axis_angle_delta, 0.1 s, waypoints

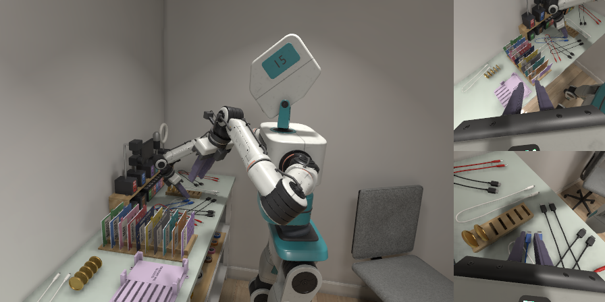R 471 -380 41, -47 -33 -82, -58 82 1, 23. L 387 192 379, 38 -37 -85, -70 -71 0, 30. Base. Camera 338 1177 767, -5 -96 -29, -100 3 5

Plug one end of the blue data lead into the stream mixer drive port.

right position: 0.0 -0.1 -0.3; rotation: 0.19 -0.86 0.47 0.9
left position: 0.0 0.0 0.0
base: 0.0 0.0 0.0
